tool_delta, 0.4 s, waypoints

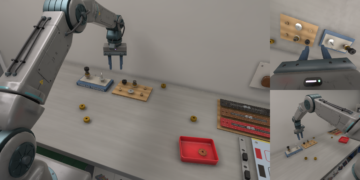R -86 488 880, 1 100 -1, -100 1 -5, 42. Base. Camera 1435, 2 58 81, 100 -3 0

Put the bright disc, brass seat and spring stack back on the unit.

R513415521 B500500500
